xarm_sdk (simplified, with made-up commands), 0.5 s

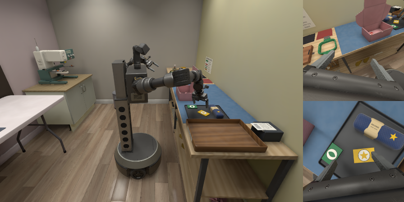R 569 -271 79, 29 23 -93, 63 -77 0, 105. L 261 472 233, 80 -34 -50, -52 -79 -31, 110. Base. Camera 100 -1305 615, 5 90 -42, 100 -6 -2
right.set_servo_cartesian([569.3, -271.4, 79.3, 179.7, -21.7, 39.5])
right.set_gripper_position(809)
left.set_servo_cartesian([260.6, 472.3, 232.9, -148.1, -54.2, -60.3])
left.set_gripper_position(850)
base.move(0.0, 0.0, 0.0)

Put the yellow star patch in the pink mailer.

right.set_servo_cartesian([578.4, -313.4, 68.9, 180.2, -22.0, 33.8])
left.set_servo_cartesian([260.7, 472.2, 232.9, -148.1, -54.2, -60.2])
